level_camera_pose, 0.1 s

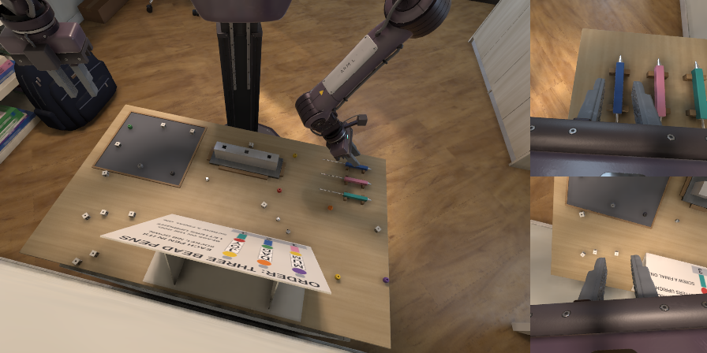R -351 371 410, 1 100 1, 99 -1 13, 28. L 337 671 473, 69 70 -16, -23 1 -97, 32. Base. Camera 786, 5 86 50, 100 -5 0
R412593352501600501599499513028 L584668368569570484477501403032 B500500500

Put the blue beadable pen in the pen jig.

L584674368569571484477500403032
